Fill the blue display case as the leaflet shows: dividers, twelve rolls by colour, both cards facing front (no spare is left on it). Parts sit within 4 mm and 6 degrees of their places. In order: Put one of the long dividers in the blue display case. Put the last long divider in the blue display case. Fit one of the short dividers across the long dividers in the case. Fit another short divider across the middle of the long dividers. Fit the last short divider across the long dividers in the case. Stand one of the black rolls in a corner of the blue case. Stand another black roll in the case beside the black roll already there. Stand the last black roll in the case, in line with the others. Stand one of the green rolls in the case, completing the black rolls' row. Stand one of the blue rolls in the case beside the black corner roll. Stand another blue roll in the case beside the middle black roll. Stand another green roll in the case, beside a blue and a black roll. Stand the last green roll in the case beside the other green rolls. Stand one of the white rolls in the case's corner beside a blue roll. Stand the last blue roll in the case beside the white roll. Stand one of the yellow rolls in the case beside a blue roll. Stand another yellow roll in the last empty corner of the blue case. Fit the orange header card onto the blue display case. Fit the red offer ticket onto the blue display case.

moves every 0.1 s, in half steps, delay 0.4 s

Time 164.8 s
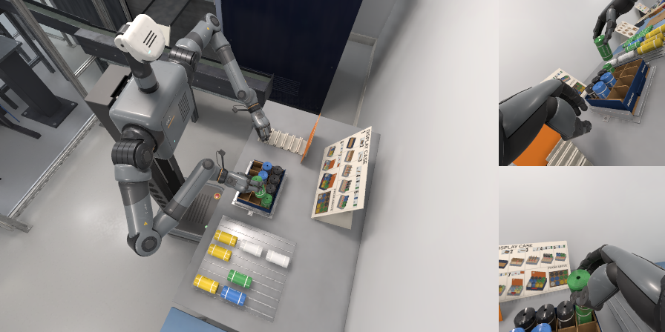C560 R511763383573564526557464426040t517519623i526575625m506576624r486542556e416733312 L520784454522590463453543577020t517471623i525435624m506435624r487460566e454695544

R511530515518518514500
R511530511515514510500
R507526505509508506500
R502520501
R500514500
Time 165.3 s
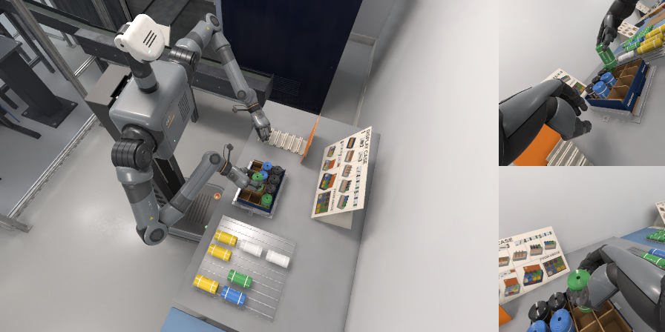C560 R512769389570566528543492410040t517519623i526575625m506576624r486542556e418744324 L520784454522590464453543577020t517471623i525435624m506435624r487460566e454695544

R498508499
hold
R500500500
hold
hold
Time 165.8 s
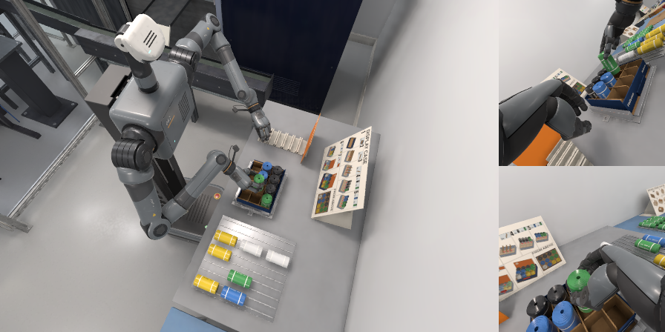C560 R514776390569567527537500407040t517519623i526575625m506576624r486542556e418747329 L520784454522590464453543577020t517471623i525435624m506435624r487460566e454695544

R506504502
R509508504499502502500
R507510503
R504512502
R500520500
R498526499
